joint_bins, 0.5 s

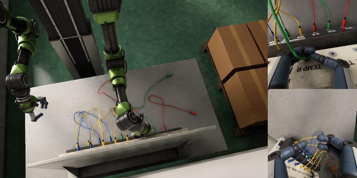R joints 3 -35 141 0 -63 -158, 322 -200 1063, 9 24 -97, -94 34 0, 24, tips 0 -21 129, 12 20 131, -12 20 130. L joints 1 6 99 -39 -86 -107, 548 298 1014, 13 1 -99, 26 97 4, 0, tips 0 3 123, 12 -2 127, -12 -18 135. Torso joints 807. Base. Camera 724 216 2153, -37 7 -93, 19 98 0

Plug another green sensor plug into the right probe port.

128 128 128 128 128 128 49 128 128 128 128 128 128 128 128 128 128 128 127 128 128 128 0 128 130 130 128 126 130 128 126 130 128 128 128 128
